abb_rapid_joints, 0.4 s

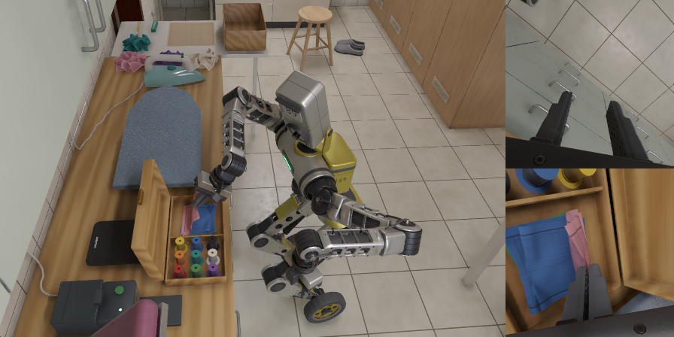R joints 134 -12 -106 73 -77 83 0, 465 108 89, 57 -12 -81, 80 -13 58, 2. L joints 41 122 -23 110 120 -101 21, 247 468 64, 0 0 -100, -26 97 0, 40. Torso joints 210. Base. Camera 572 1003 1128, -22 -68 -70, -96 29 3
T_ROB_R: MoveAbsJ [133.7,-12.0,-105.8,72.8,-77.3,82.9,-0.1], vmax, fine, tool0;
T_ROB_R: g_MoveTo 1.8;
T_ROB_L: MoveAbsJ [40.7,122.0,-23.2,110.3,120.4,-100.5,20.8], vmax, fine, tool0;
T_ROB_L: g_MoveTo 40.1;
Set_torso [209.8];
Set_base [0.0,0.0,0.0];

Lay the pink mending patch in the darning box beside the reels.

T_ROB_R: MoveAbsJ [134.4,-12.2,-105.9,78.1,-78.2,81.6,5.4], vmax, fine, tool0;
T_ROB_R: g_MoveTo 0.0;
